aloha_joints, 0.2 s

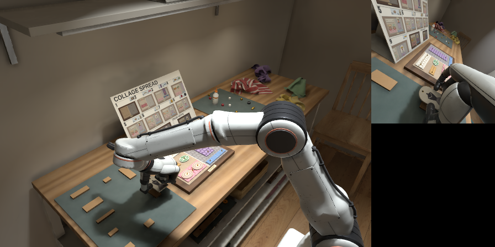R joints -25 27 92 -64 93 102, 625 111 42, 8 0 -100, 0 -100 0, 23, tips 24 36 155, 24 98 156, 9 62 91, -14 58 82, -31 58 74. Torso joints 379. Base. Camera 76 600 790, 54 -64 -54, -75 -66 3
[-0.435, 0.479, 1.597, -1.109, 1.616, 1.780, 0.17, 0.024, 0.036, 0.155, 0.024, 0.098, 0.156, 0.009, 0.062, 0.091, -0.014, 0.058, 0.082, -0.031, 0.058, 0.074, 0.379, 0.000, 0.000, 0.000]

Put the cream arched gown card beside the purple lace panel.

[-0.356, 0.447, 1.619, -1.115, 1.575, 1.733, 0.06, 0.025, 0.042, 0.153, 0.025, 0.093, 0.155, 0.009, 0.063, 0.090, -0.014, 0.059, 0.080, -0.030, 0.059, 0.073, 0.379, 0.000, 0.000, 0.000]
